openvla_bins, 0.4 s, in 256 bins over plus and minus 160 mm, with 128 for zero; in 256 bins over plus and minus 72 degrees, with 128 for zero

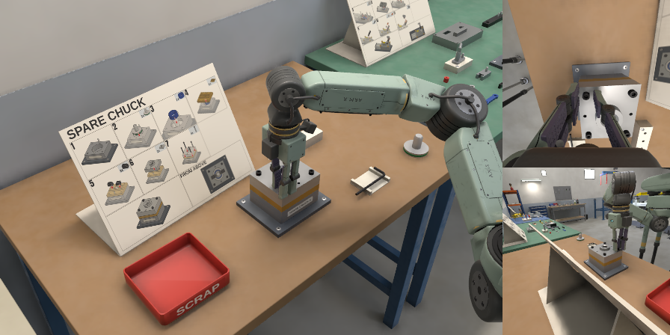R 69 39 1169, 1 78 63, -61 -49 62, 24. Base. Camera 880, -1 -78 -63

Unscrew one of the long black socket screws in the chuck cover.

128 128 128 128 128 128 1 128 128 128
